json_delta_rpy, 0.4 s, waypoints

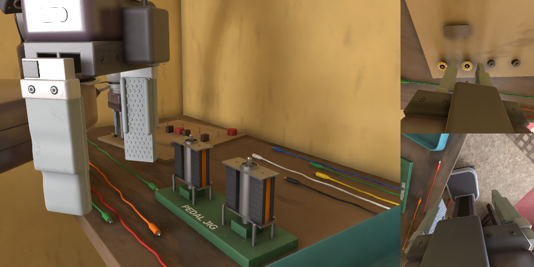R 330 -112 211, 0 0 -100, 0 -100 0, 94. L -63 606 33, 0 0 -100, 77 -64 0, 38. Base. Camera 470 -338 304, -28 93 -25, 96 29 -1

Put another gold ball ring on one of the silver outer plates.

{"right": {"position": {"x": 0.1, "y": -0.1, "z": 0.0}, "rotation": {"roll": 0.1, "pitch": 0.1, "yaw": 0.0}}, "left": {"position": {"x": 0.3, "y": 0.3, "z": -5.1}, "rotation": {"roll": 0.2, "pitch": 0.0, "yaw": 0.0}}, "base": {"forward": 0.0, "left": -0.1, "turn_left": 0.0}}
